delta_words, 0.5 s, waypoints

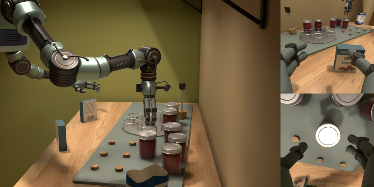R 28 413 1354, -1 100 -1, 14 -1 -99, 77, tips 0 -48 145, 12 47 146, -12 46 146. L -272 444 1981, 67 12 -73, -74 0 -68, 79, tips 0 49 146, 12 -47 146, -12 -47 147. Base. Camera 587, 0 23 97, 100 1 0

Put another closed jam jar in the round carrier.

R left 1 near 1 ccw 1 tipright 1 open 1t500499500i500500500m500500500 L left 1 near 1 ccw 1 open 1t500500500i500500500m500499500 B500500500
